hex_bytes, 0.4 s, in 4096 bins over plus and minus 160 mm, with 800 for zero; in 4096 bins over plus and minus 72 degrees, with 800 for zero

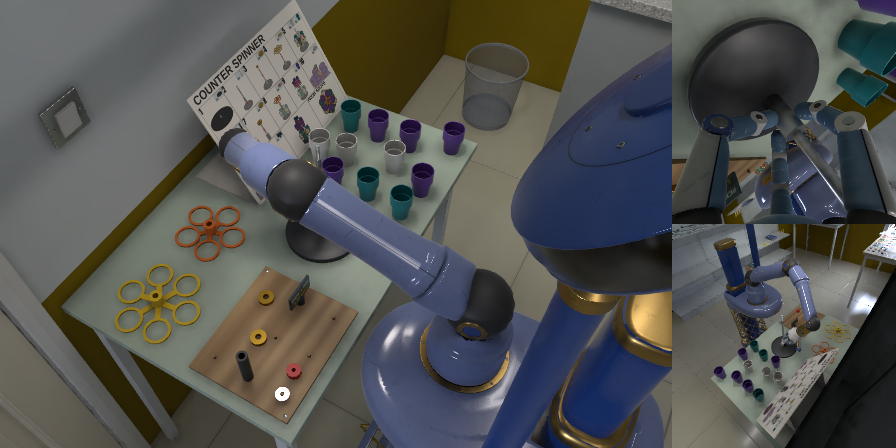R -65 1096 863, 61 79 -9, 78 -61 -12, 24, tips 0 -16 142, 23 9 146, -19 3 144. Base. Camera 1156, -2 79 61, 100 2 0

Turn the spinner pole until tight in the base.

8037A7781800800800A3D8006E183484784F80F78189B818800800800
